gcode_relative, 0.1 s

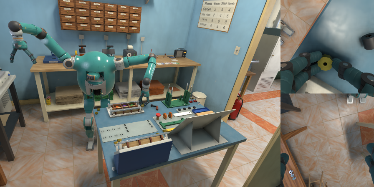R 373 -481 407, 0 0 -100, 0 100 0, 126, tips 0 -75 146, 12 74 147, -12 74 147. L 348 461 19, 1 0 -100, 70 71 1, 14, tips 0 15 145, 12 -16 146, -12 -16 147. Base. Camera 1650 128 805, -87 19 -45, 17 98 9

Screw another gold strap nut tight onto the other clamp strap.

T2 G91 G1 X-0.1 Y0.1 Z12.0 A0.0 B0.0 C0.0 S0.6
T2 M100 (thumb) 0.0 4.0 2.0
T2 M100 (index) 0.0 -3.0 1.0
T2 M100 (middle) 0.0 -3.0 1.0
